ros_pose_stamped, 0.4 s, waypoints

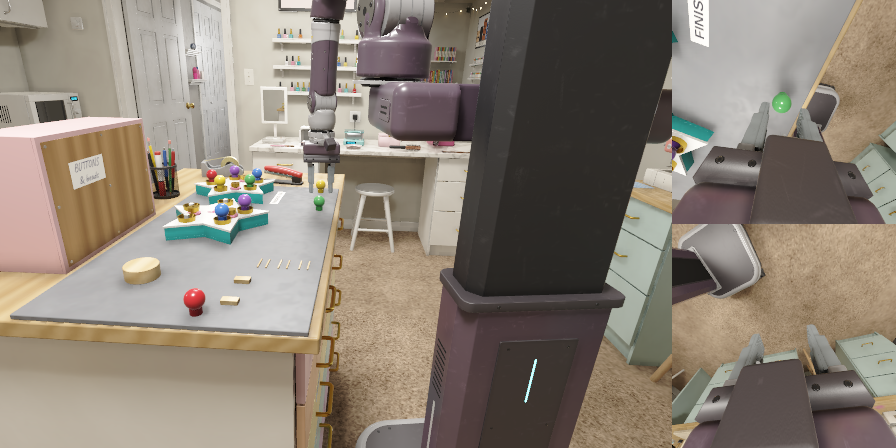R 349 -258 178, 0 0 -100, 98 -22 0, 63. L 384 288 73, 0 0 -100, 0 -100 0, 41. Base. Camera -646 351 348, 93 -10 -35, -10 -100 2
right_pose: {position: {x: 0.3489, y: -0.2581, z: 0.1779}, orientation: {x: 0.781, y: 0.625, z: -0.001, w: 0.000}}
right_gripper: {position: 0.0632}
left_pose: {position: {x: 0.3843, y: 0.2878, z: 0.0735}, orientation: {x: -1.000, y: 0.001, z: -0.001, w: 0.002}}
left_gripper: {position: 0.0413}
base: {forward: 0.0000, left: 0.0000, turn_left: 0.000}

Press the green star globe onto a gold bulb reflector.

right_pose: {position: {x: 0.3488, y: -0.2580, z: 0.1779}, orientation: {x: 0.781, y: 0.624, z: -0.001, w: 0.001}}
left_pose: {position: {x: 0.3854, y: 0.2908, z: 0.0371}, orientation: {x: -1.000, y: 0.001, z: 0.000, w: 0.002}}
